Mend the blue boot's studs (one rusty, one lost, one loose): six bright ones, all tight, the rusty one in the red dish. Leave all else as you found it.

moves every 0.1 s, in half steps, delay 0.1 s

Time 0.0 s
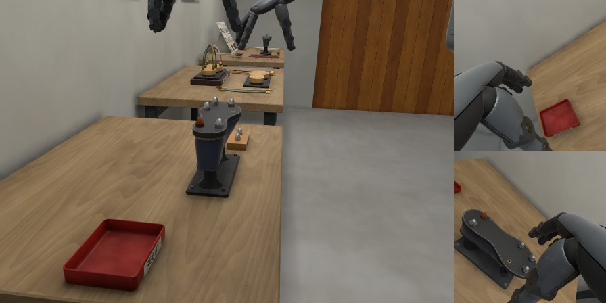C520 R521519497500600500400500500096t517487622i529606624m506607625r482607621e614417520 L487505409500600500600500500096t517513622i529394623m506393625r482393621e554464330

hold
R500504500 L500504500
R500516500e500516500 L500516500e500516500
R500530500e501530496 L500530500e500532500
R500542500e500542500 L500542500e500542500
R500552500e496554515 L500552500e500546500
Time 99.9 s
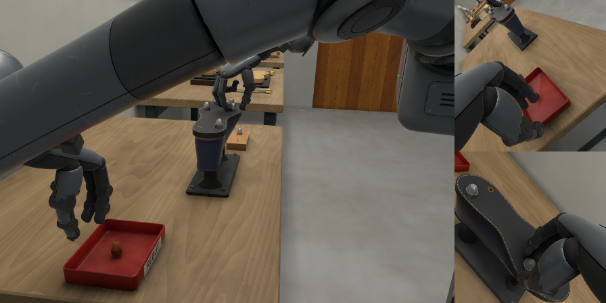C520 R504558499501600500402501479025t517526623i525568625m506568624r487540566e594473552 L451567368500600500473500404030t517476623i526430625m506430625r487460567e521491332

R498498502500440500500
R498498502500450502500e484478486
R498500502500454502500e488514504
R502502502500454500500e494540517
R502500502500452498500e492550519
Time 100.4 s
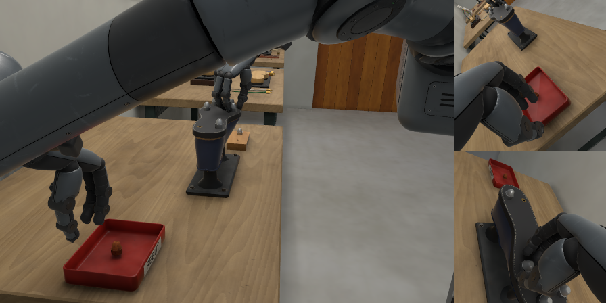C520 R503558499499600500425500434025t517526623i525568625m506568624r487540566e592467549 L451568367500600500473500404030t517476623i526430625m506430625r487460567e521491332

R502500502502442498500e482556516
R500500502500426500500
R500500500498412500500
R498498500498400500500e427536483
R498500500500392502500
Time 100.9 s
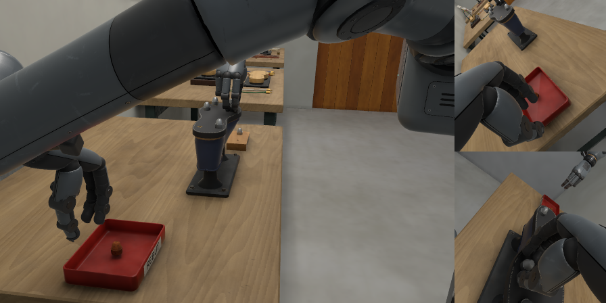C520 R504558500500600500483500401025t517526623i525568625m506568624r487540566e585481552 L451567368500600500473500404030t517476623i526430625m506430625r487460567e521491332

R496500501500388502500e410530461
R498500502502386500500
R498500500502386500500e419518446
R498502500502386502500e428504443
R496500501502386502500e443494445
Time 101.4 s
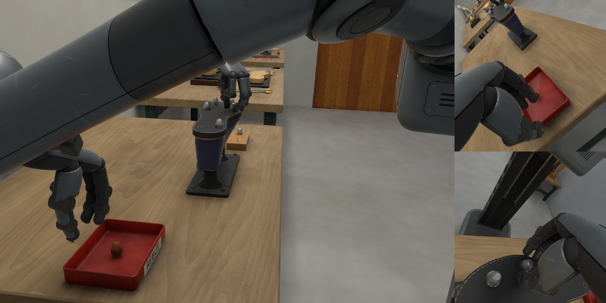C520 R503557500500600498578499437025t517526623i525568625m506568624r487540566e563489542 L451568368500600500473500404030t517476623i526430625m506430625r487460567e521491332

R498500500504386501500
R498500500504388503500e469490464
R498500500504398503500e480470468
R498502502504438501500
R500504502t500502501i500496500m500498501
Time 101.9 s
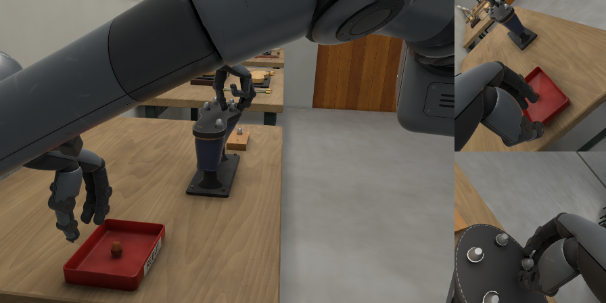C520 R502557500500600499595500530025t517526623i525568625m506568624r487540566e553486531 L451568368500600500473500404030t517476623i526430625m506430625r487460567e521491332

R500506502t500504501i499494500m500496501
Rt500504500m500496500
R498502500500500500500t500506500i499494500m500494500
Rt501507500i499494500m500494500
Ri500498500m500495500
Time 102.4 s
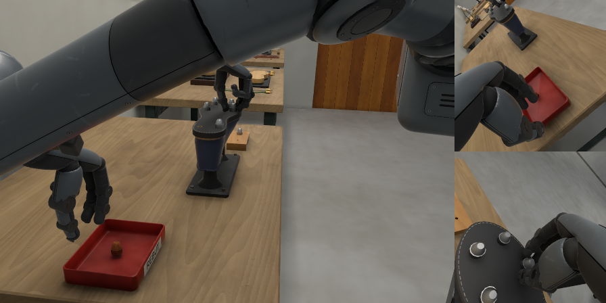C520 R502558500500600500594500533015t516531624i525563625m506562625r487540566e552486530 L451568368500600500473500404030t517476623i526430625m506430625r487460567e521491332

R500504500t500501499i500496499m500499499
Rt501508497i499494498m500497498r500500499
Rt501514495i499490497m500494497r500500497 L500500498
Rt502518494i499489496m500492496
R498504500500510500500r500500497
R500504500500552500500m500493497r500500497e505500505
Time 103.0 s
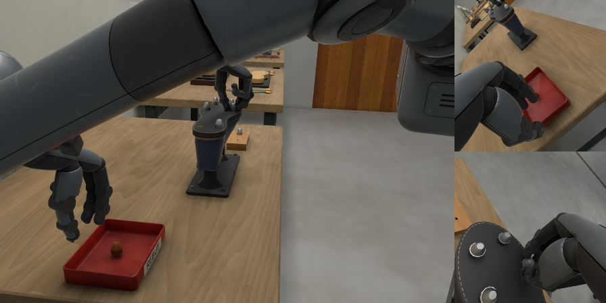C520 R502558500500600500595500532010t516533623i525560625m506560624r487540564e552486530 L451567367500600500473500404030t517476623i526430625m506430625r487460567e521491332

R500502500500594500500
R500502502500610500500r500500497e524502529 L498500502
R502502502500614500500
R502502500500616500500r500500497e550492548
R502502500500616498500
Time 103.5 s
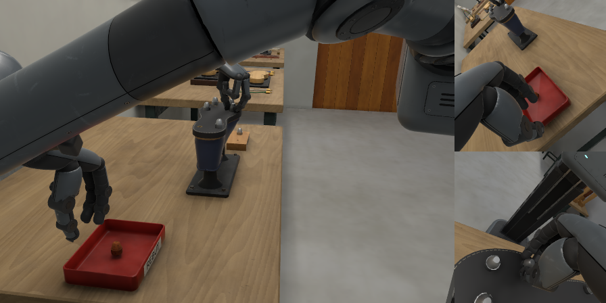C520 R503558500500600501585501447010t516533623i525560625m506560624r487540560e557486536 L451568368500600500473500404030t517476623i526430625m506430625r487460567e521491332

R502502500500614498500e571480549
R502502498500614500500r500501498
R502502498500614500500e586466539
R502502498498610500500
R502504498498600500500r500502499e570458515
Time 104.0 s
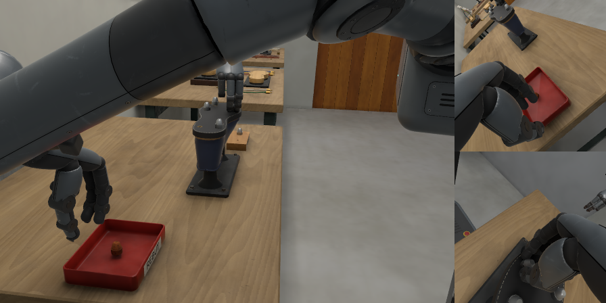C520 R503558500500600501494501400010t516533623i525560625m506560624r487541557e577480548 L451567368500600500473500404030t517476623i526430625m506430625r487460567e521491332

R502504498500592500500
R502504498500574500500
R502504498498546500500e519464490
R502504498498528500500
R502504498500522500500t505517494
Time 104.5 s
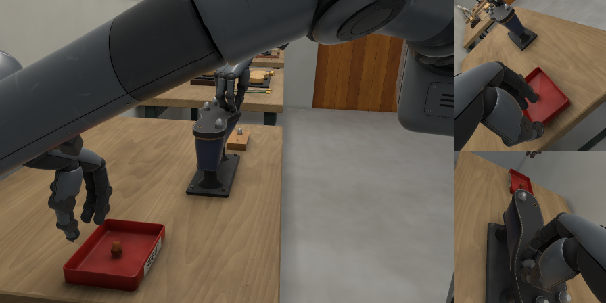C520 R504558500500600500434500425010t515533623i525560625m506560624r486543556e590468549 L451567368500600500473500404030t517476623i526430625m506430625r487460567e521491332

R501504496500522500500
R501504496500522500500
R501506496500520500500
R500504498500520500500
R500504498502522500500e489468477
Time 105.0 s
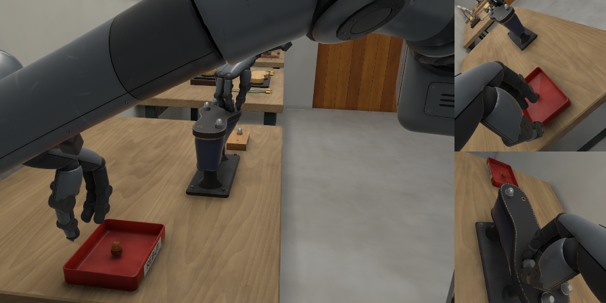C520 R503558500500600500420500440010t515533623i525559625m506560624r486543556e589460544 L451567368500600500473500404030t517476623i526430625m506430625r487460567e521491332

R501506496500522498500
R503506496500526498500
R504504498500546500500t506518495i499493498
R502504498500566500500e526584549 L502500498
R502504498500578502500e506572533 L502500498
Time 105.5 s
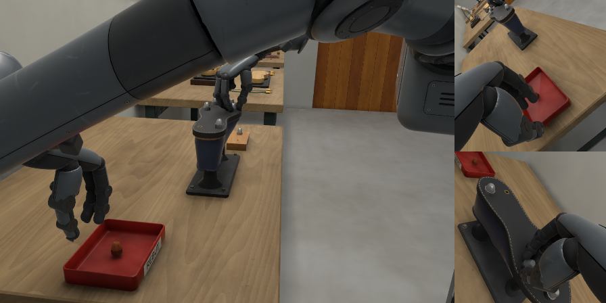C520 R504558499501600500405501469010t515533623i525559624m506560624r486543556e592464548 L451568368500600500473500404030t517476623i526430625m506430625r487460567e521491332

R500504498500592500500
R498504498500606500500
R498504498502612500500i499490497m500492497e411498467
R498504498502614498500
R498504498502614498500e398494444
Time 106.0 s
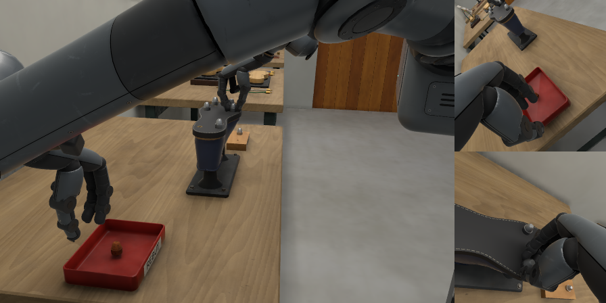C520 R503558499500600499419500558010t516534623i525560625m506560624r486543556e583473549 L451567368500600500473500404030t517476623i526430625m506430625r487460567e521491332

R498504498502614498500
R498504500502612498500e417500436
R498502500501602496500t504512496i499494498m500494498
R500500498501562496500t501504499i500499499m500498499e463500464
R502498498t501499500i500501500m500500499
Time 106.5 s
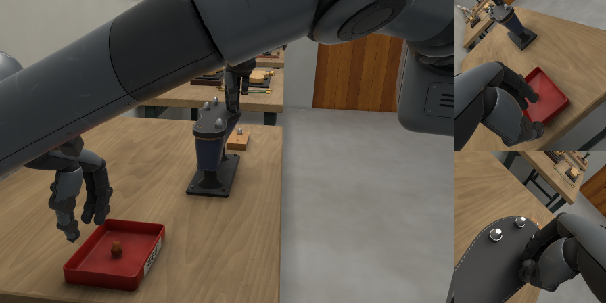C520 R502558500499600499503501600010t516534623i525559625m506561625r486543556e561473534 L451568367500600500473500404030t517476623i526430625m506430625r487460567e521491332

Rt500498500i500502500m500500499
Rt500497500i500502500m500500499
R502498500502500500500t500497500i500502500m500501500
Rt500494500i501507500m500506500r500499502
Ri501507499r500498506
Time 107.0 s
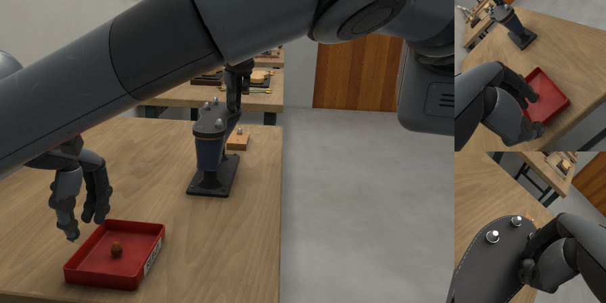C520 R502557499500600500507500600016t516530623i525563625m506563625r486543556e559472532 L451567368500600500473500404030t517476623i526430625m506430625r487460567e521491332

Rm500504500r500497506
R500500500500492500500i500501500r500498507
R500498500500462500500r500499505
R502498500500432502500r500500504
R504498499500418502500i500499500e551490540
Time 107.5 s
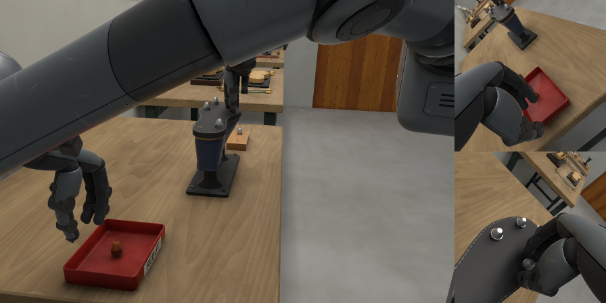C520 R502557499500600500487500599026t516526623i525569625m506568625r487540565e561472533 L451568367500600500473500404030t517476623i526430625m506430625r487460567e521491332

R504500499500416502500
R502500500498416500500
R502502500498418500500e570502543
R502500502500418502500
R502500502500424502500
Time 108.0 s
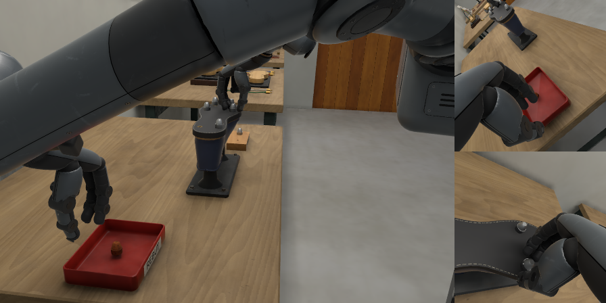C520 R503558499500600500421500561026t516526623i525568625m506568625r487540566e577471545 L451568368500600500473500404030t517476623i526430625m506430625r487460567e521491332

R502506502498454502500
R500510500t500503500i500496500m500497500
Rt500504500i499494500m500495500
Rm500495500
Rt500504500i499494500m500495500
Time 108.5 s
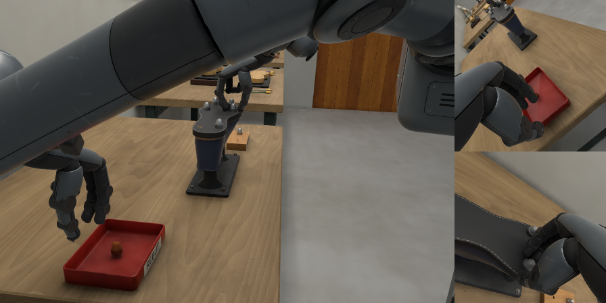C520 R503558499499600500407499536020t516529623i525565625m506565625r487540566e586473550 L451568368500600500473500404030t517476623i526430625m506430625r487460567e521491332

Rt500503500i499494500m500495500
Rt500503500i499493499m500495500
Rt500499500i499493499m500500499
Rt501500500i500498499m500498499
Rt502515495i499492497m500492496r500500499
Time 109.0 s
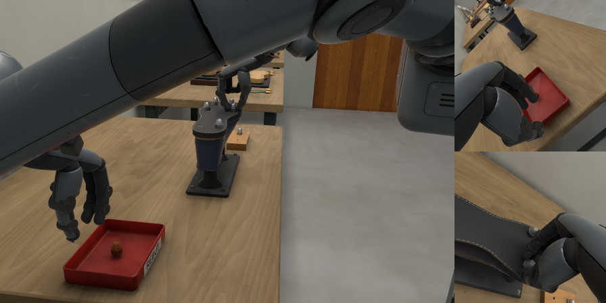C520 R503558499499600500407499536013t517531624i525559625m506562625r487540566e586473550 L451568368500600500473500404030t517476623i526430625m506430625r487460567e521491332

Rt503529488i499486494m500485493r500500497
Rt505537483i498481492m500481491
Rt504534484r500500497
Rr500500497
hold
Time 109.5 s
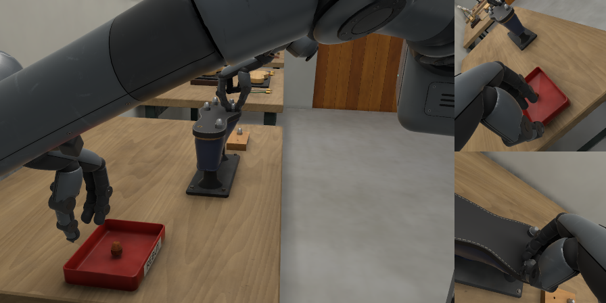C520 R503558499499600500407499536008t517535623i524557624m506561624r487540563e586474550 L451568367500600500473500404030t517476623i526430625m506430625r487460567e521491332

Rm500481490r500500497
R502506504r500500497
R503508508
R503508510500508498500r500501498
R505508509500534498500e474492487
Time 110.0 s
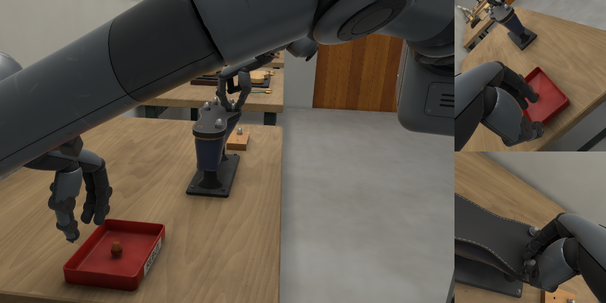C520 R503558499499600500407499536008t517535622i524558624m506561624r487540559e586474550 L451568367500600500473500404030t517476623i526430625m506430625r487460567e521491332

R505508509500560498500
R505508507499570496500r500501499
R507508507499572496500
R507508507500574498500e439498463
R509508507502574498500e440498459
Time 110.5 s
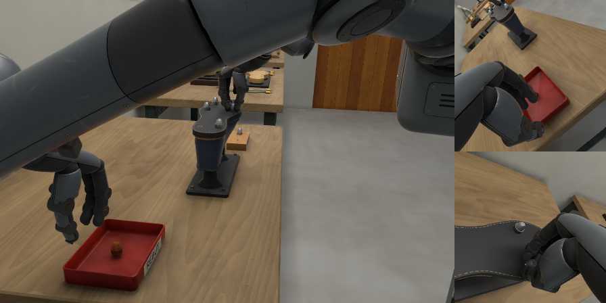C520 R502558499499600499438500579007t512535622i524556624m506562625r487542557e574472544 L451568367500600500473500404030t517476623i526430625m506430625r487460567e521491332

R511508505501574496500t511532484i499485493m500478489r500501499e447504462
R513508504499566496500e458508469
R515510504500540498500
hold
Rt514531485i499488494m500476488 L504496501
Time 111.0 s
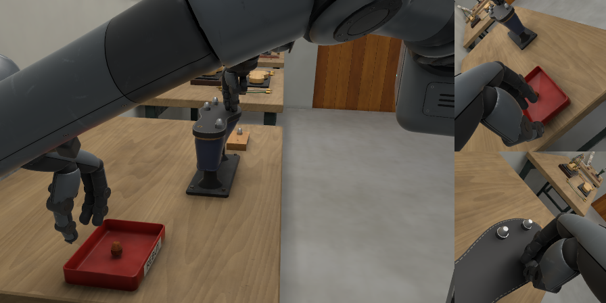C520 R502558499498600500483500599005t511537621i524553623m506563625r486543556e563472536 L450568367500600500473500404030t517476623i526430625m506430625r487460567e521491332

hold
R516508502t510522491i499491496m500483492
R512504502501498496500t502507498i500497499m500495498
R508500503501494496500t498499500i500501500m500501500
R508498503500496498500t498498500i500502500m500501500
Rt499498500i500503500m500501500
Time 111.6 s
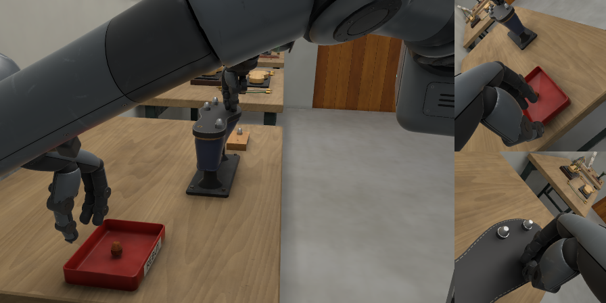C520 R502557499500600500480500598007t512536622i524554623m506565626r486543556e563472536 L450568368500600500473500404030t517476623i526430625m506430625r487460567e521491332

R508500503t499498499i500503500m500502499
R506500501t501494500i501509500m500505499r500499502 L502498500
R504500499t503492501i501513501r500499505
Rt504493502i501515501m500502500r500499505
Rt504496502i501508501r500499505
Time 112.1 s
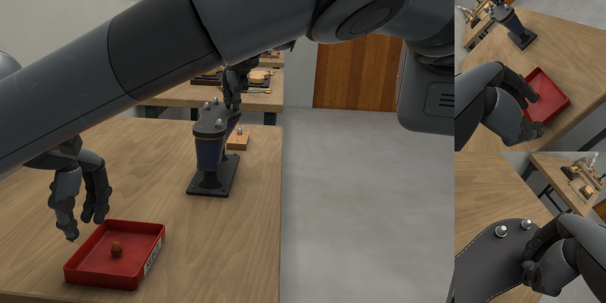C520 R502557499500600500479500598019t512530622i525562623m506569625r487542558e564472536 L451567368500600500473500404030t517476623i526430625m506430625r487460567e521491332

Rt503498501i500501501m500499500r500499505 L500500498
R500494500t502498501i500499501m500501500r500499505
R500470500500498500500i500499500m500501500
R503442508500490500500
R506424533500464502500 L502500502
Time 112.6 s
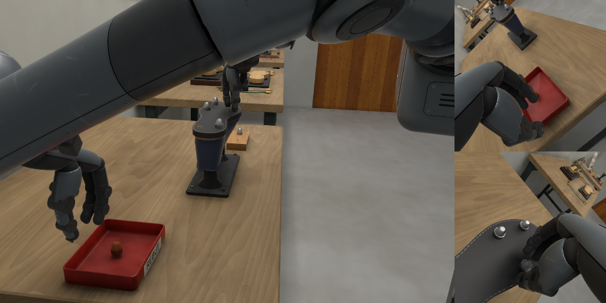C520 R502554499500600500479500598029t516524624i526569625m506570625r487541566e564471536 L451567367500600500473500404030t517476623i526430625m506430625r487460567e521491332

R510422563500436502500e618476560
R516446593500420500500e652500571 L501498504
R518476611500412500500e667528563
R517496617500412500500e661540542
R516500611500416500500e640536521
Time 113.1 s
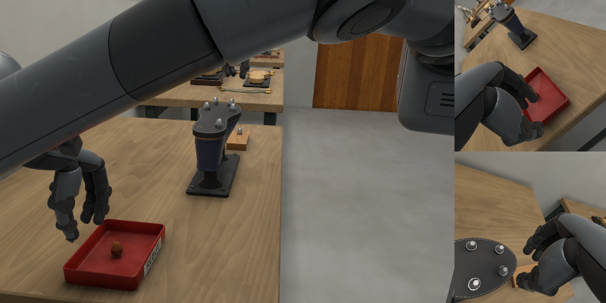C520 R505539518500600500428501569029t516524624i526569624m506570625r487541566e597469551 L451567367500600500473500404030t517476623i526430625m506430625r487460567e521491332

R513500601500424502500
R513500589500434502500
R510504581500438500500
R507512572502438500500 L502500500
R508522563502440502500 L500500502
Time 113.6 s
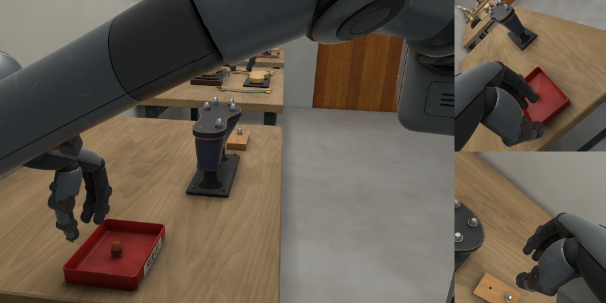C520 R509539544501600499400501507029t516524624i526569624m506570625r487541566e621476553 L451567368500600500473500404030t517476623i526430625m506430625r487460567e521491332

R509534555500438502500
R505556538500434500500
R503578524500430500500e437522514
R502596518500424500500e423540516
R502610518500416502500
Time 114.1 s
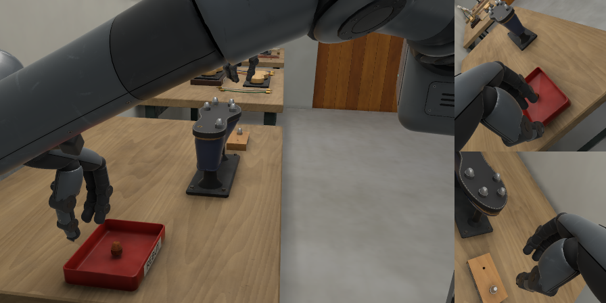C520 R511552557500600500414500449029t516524624i526569624m506570625r487541566e613478555 L451567368500600500473500404030t517476623i526430625m506430625r487460567e521491332

R500602514500422502500
R502586512500440502500
R503562508500462502500
R502540504500482500500
R502520502
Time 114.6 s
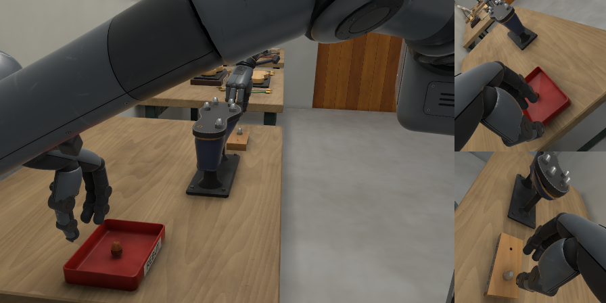C520 R511577561500600499459499409029t516524624i526569624m506570625r487541566e592492556 L451568368500600500473500404030t517476623i526430625m506430625r487460567e521491332

R500508502502500500500
hold
hold
hold
hold
R502522500e492502497
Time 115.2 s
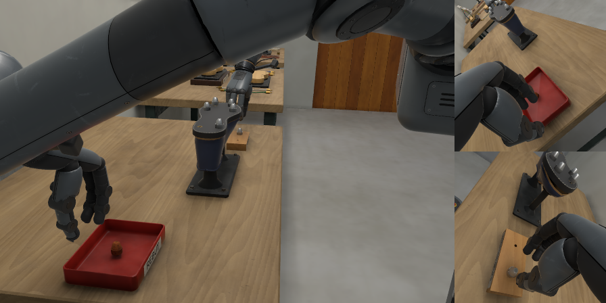C520 R511580561500600500461500408029t516524624i526569624m506570625r487541566e591494556 L451568368500600500473500404030t517476623i526430625m506430625r487460567e521491332

R502544498
R502548498
R502540500
R500530500e498522498
R500524500t500502500i500498501m500498500e500524502
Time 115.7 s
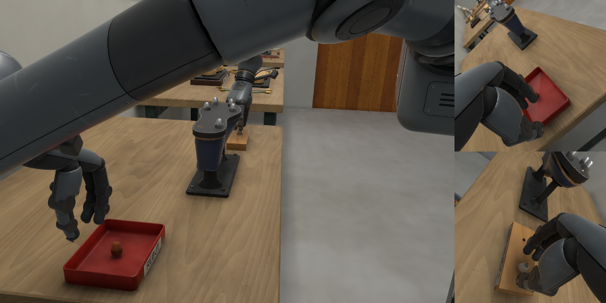C520 R511589561500600500461500408029t516524624i526569624m506570625r487541566e588498556 L451568368500600500473500404030t517476623i526430625m506430625r487460567e521491332

R502518500t501506499i500499500m500498499
R500514500t500502500m500498500
R500510500i500499500
Rt500503500i500497500m500498500
Rt500506500i500495500m500495500
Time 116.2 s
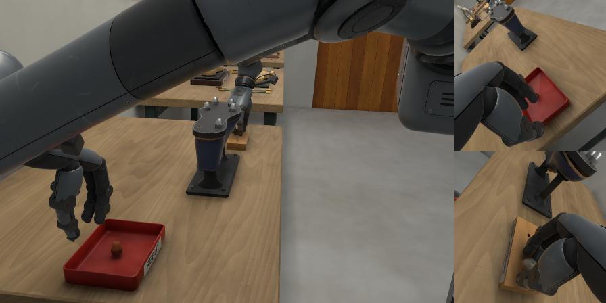C520 R511592561500600500460500408026t517526624i525568625m506568625r487541566e587501556 L451567368500600500473500404030t517476623i526430625m506430625r487460567e521491332

Ri499494500m500495500
R500510498t500507499i500495500m500495500 L500500500
Rt500508499i500495500m500495500
Ri500499500m500499500
Rm500501500
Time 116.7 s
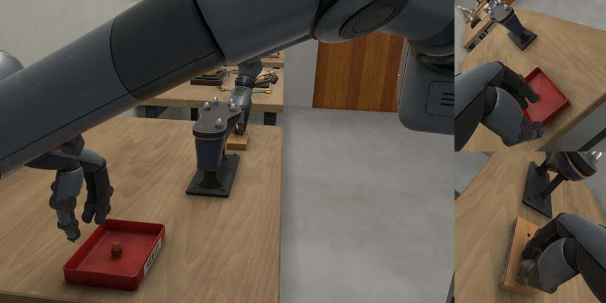C520 R511592561500600501460501408017t517528624i525562625m506562625r487541566e588501556 L451567367500600500473500404030t517476623i526430625m506430625r487460567e521491332

Rt500507500
hold
Rt500507500 L496500502
Rt500509499
Rt500508498i500497499m500497499
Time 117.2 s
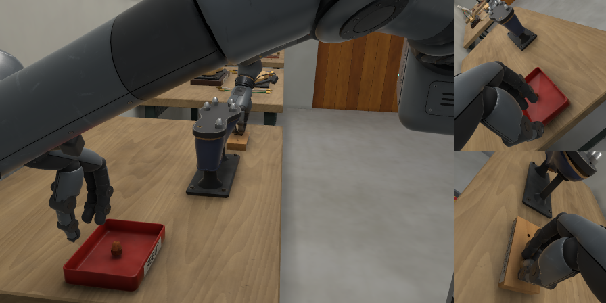C520 R511592561500600501460501408014t517532625i525562625m506563625r487541566e588501556 L451567367500600500473500404030t517476623i526430625m506430625r487460567e521491332

R500512498t501513496i499494498m500495498r500500498
Rt502517494i499491497m500492497r500500497
Rt502518493
Rt502518494i499492498r500500497
Rr500500497
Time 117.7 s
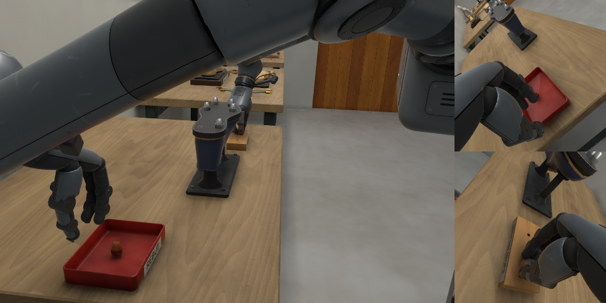C520 R511592561500600501460501408010t517534624i525561624m506562624r487541564e588501556 L451567367500600500473500404030t517476623i526430625m506430625r487460567e521491332

hold
Rr500500497
R500508498
R500498498
R500482498r500501497
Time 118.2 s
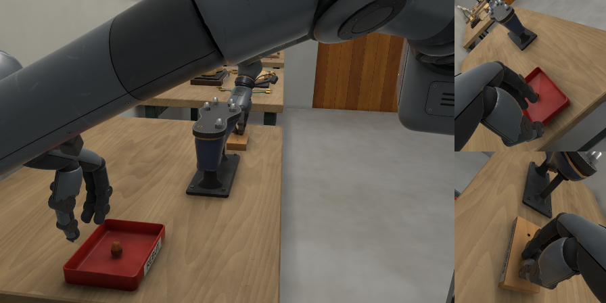C520 R511592561500600501460501408010t516535624i525561625m506562624r487541560e587501556 L451567367500600500473500404030t517476623i526430625m506430625r487460567e521491332

R500458498498498500500t502514496
R499436492500492502500t501512496i499494498m500495498
R495414476500472502500r500501499e500462498
R489400459500452500500e483464492 L502500500
R483396448500438498500t502514496i499493498m500494498e466468486
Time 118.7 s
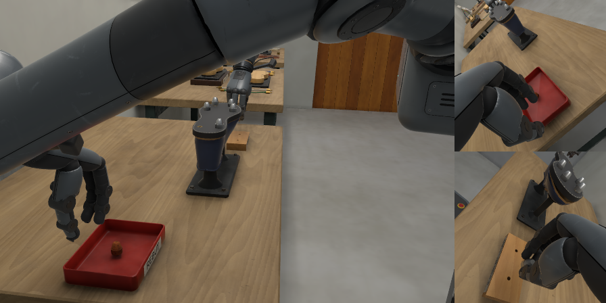C520 R510576558499600500474500403010t516534624i525561625m506562625r487542557e590495556 L451567368500600500473500404030t517476623i526430625m506430625r487460567e521491332

R483398444500430498500t502515495e455470481
R482398442500428500500t503517494i499492497m500493497
R482400440500428500500t503517495
R481408432500424500500m500492497
R478420420500422500500t502516495e435476462
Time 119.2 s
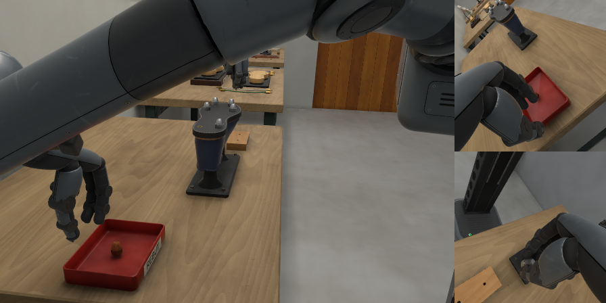C520 R506548542499600500538500408010t517535624i525561625m506562625r486542557e579487551 L451567368500600500473500404030t517476623i526430625m506430625r487460567e521491332

R472448405500424498500e429480453
R466476391500426498500e425494447
R465494385500426500500e426502443
R467500385500428500500e429500434
R469500387500430500500e432486422
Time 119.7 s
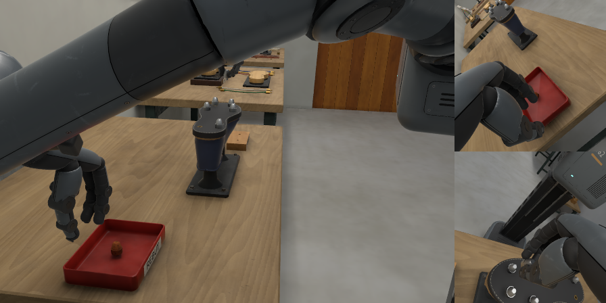C520 R498539514500600500590500456010t516535624i525561625m506562625r486542557e561484538 L451568368500600500473500404030t517476623i526430625m506430625r487460567e521491332

R467502387500430500500e439484413
R467506387500430502500e439482403
R469512387500430502500t502514495i499493498m500493497e448480396
R467518387498430502500t502513496m500494497e456492393
R470524393498432502500t502514496e463504396
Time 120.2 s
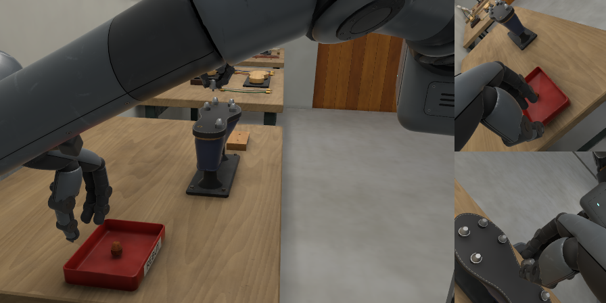C520 R489541483500600500598500522010t516535624i525561625m506562625r486542557e544480513 L451568368500600500473500404030t517476623i526430625m506430625r487460567e521491332

R474526411500442502500t502516495i499492497m500493497e475512412
R481526434500456502500i499491497e484516436
R489526463498474500500
R496524486498490500500t503514496i499493498
R499516496t502512496i500494498m500495498
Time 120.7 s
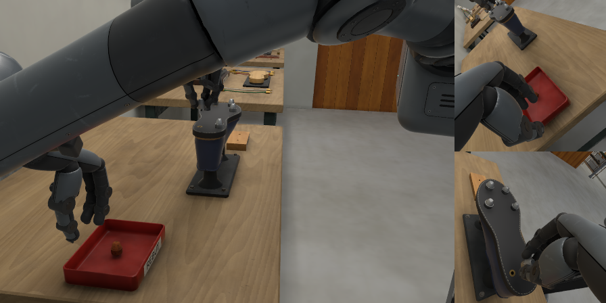C520 R483548464501600500580499560010t516535624i525561625m506562624r486542557e538483492 L451568367500600500473500404030t517476623i526430625m506430625r487460567e521491332

R500504500500500502500
hold
hold
R498514502
R496526502
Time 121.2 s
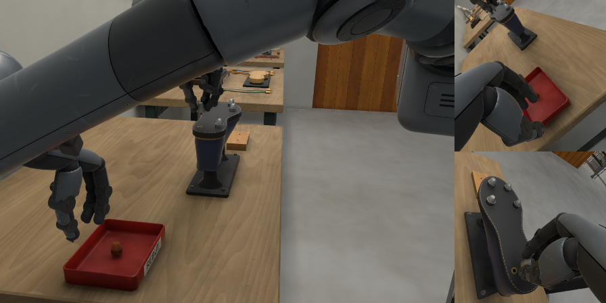C520 R483549464500600500580500560010t517535624i525561625m506562624r486542557e538484492 L451567368500600500473500404030t517476623i526430625m506430625r487460567e521491332

R498528502
R498522500
R500516500
R502512500
R502512500
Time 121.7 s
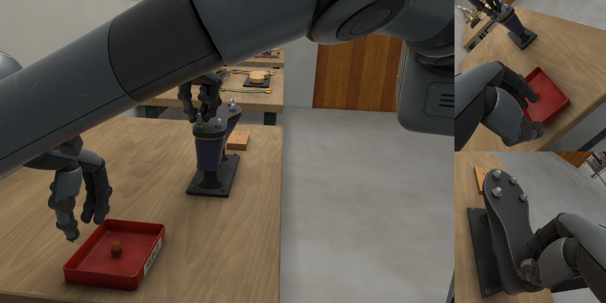C520 R483555464500600500580500560010t517535624i525561625m506562624r486542557e537488491 L451568368500600500473500404030t517476623i526430625m506430625r487460567e521491332

R500510500
R500506502
Rt502513496i499493498m500494498
Rt502515496i499492498m500493498
Rt502516495
R500502500498506500500m500492497
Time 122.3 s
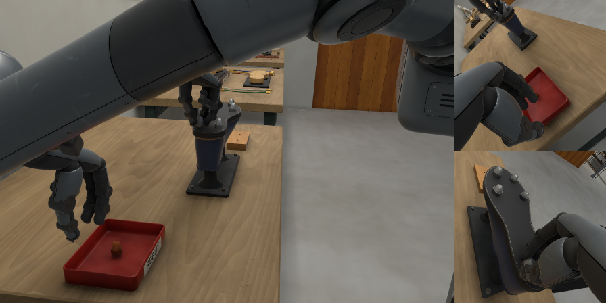C520 R483557464500600500580500560010t517535624i525561625m506562624r486542557e537489491 L451567368500600500473500404030t517476623i526430625m506430625r487460567e521491332

R500502500500542500500i499492497e499508494
R500504500500582498500
R500504502500600498500e499514510
R502506502500602498500
R502506502500602498500e509496555
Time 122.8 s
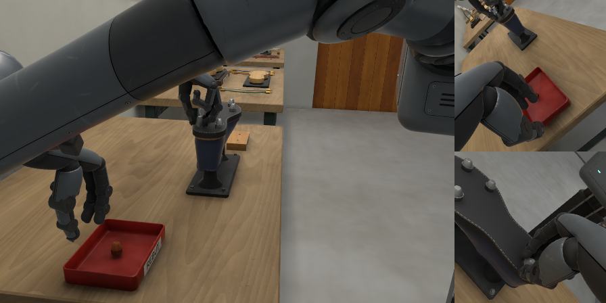C520 R483557465499600500600501505010t516535624i525561624m506562624r486542557e537491492 L451567368500600500473500404030t517476623i526430625m506430625r487460567e521491332

R502504500500602498500
R502504500500602498500
R502504500498604498500e536500608
R502504498498604498500
R502502498500604498500
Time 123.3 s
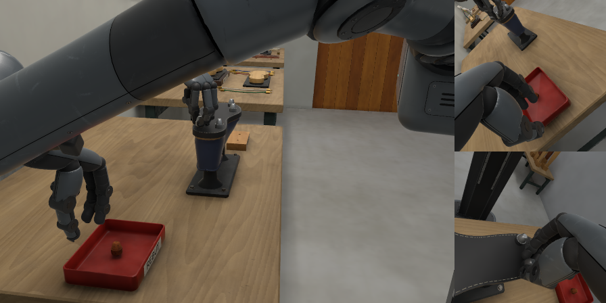C520 R484557465500600500561501421010t517535624i525561624m506562624r486542557e542489513 L451567368500600500473500404030t517476623i526430625m506430625r487460567e521491332

R501504496500604498500
R499504494500602500500e555444555
R499504494498602500500
R499506494498602500500e537396489
R501508490498594498500 L498502496
